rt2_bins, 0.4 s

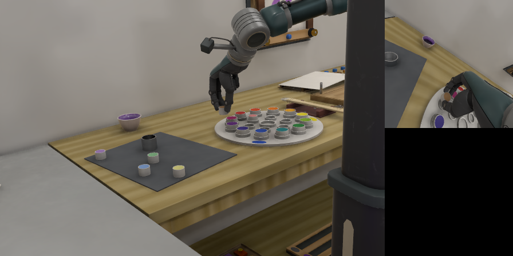R 465 -51 82, 0 1 -100, 100 5 0, 17, tips 15 32 124, 24 63 126, 6 64 125, -9 40 58, -21 39 53. Base. Camera -471 439 372, 87 -37 -31, -41 -91 -7

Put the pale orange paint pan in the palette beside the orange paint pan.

0 139 53 124 128 128 142 249 128 128 128 128 128 128 128 128 128 127 129 128 128 128 128 128 128 128
